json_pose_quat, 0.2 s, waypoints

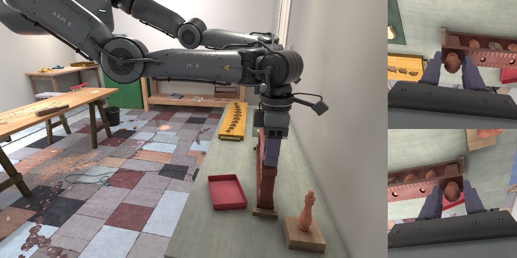R 629 -150 848, 0 1 -100, 1 -100 -1, 40. L 631 159 849, 0 0 -100, -10 -100 0, 40. Base. Camera 570 -662 1123, -23 90 -38, 97 24 -3
{"right": {"position": [0.629, -0.150, 0.848], "rotation": [0.003, -1.000, -0.005, -0.002], "gripper": 0.040}, "left": {"position": [0.631, 0.159, 0.849], "rotation": [0.001, -0.999, 0.049, -0.001], "gripper": 0.040}, "base": [0.000, 0.000, 0.000]}

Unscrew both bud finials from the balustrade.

{"right": {"position": [0.630, -0.150, 0.847], "rotation": [0.002, -0.977, 0.212, 0.002]}, "left": {"position": [0.630, 0.159, 0.847], "rotation": [0.001, -0.965, 0.264, -0.001]}}
